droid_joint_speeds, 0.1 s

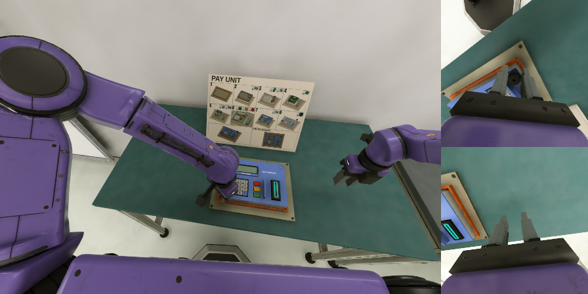R joints 170 39 -17 124 116 51 5, 380 -400 116, 0 0 -100, -10 -100 0, 30. L joints 127 6 50 121 -53 -52 58, 334 8 65, 0 0 -100, 74 68 0, 29. Torso joints 787. Base. Camera 123 3 633, 59 3 -81, 5 -100 0

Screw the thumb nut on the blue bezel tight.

[0.00, -0.01, 0.01, 0.00, 0.00, 0.01, 0.01, 0.68, -0.01, 0.02, 0.01, 0.01, -0.05, -0.02, 0.10, 0.69, -0.002, 0.000, 0.000, 0.00]
